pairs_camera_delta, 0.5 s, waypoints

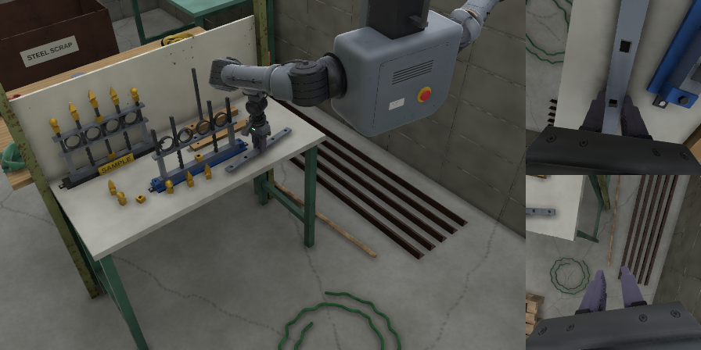R 473 -538 1916, -17 65 74, 51 -59 63, 27. L -13 -115 2002, 5 75 66, -71 -43 55, 28. Base. Camera 1260, -5 -75 -66

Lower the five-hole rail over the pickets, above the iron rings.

R: position x=-1 y=-1 z=+0 rotation rx=+0.1 ry=+0.0 rz=+0.0 | L: position x=-53 y=-117 z=-142 rotation rx=+0.5 ry=+1.9 rz=+2.0 grip=-28 | base forward=+0 left=+0 turn_left=+0.0
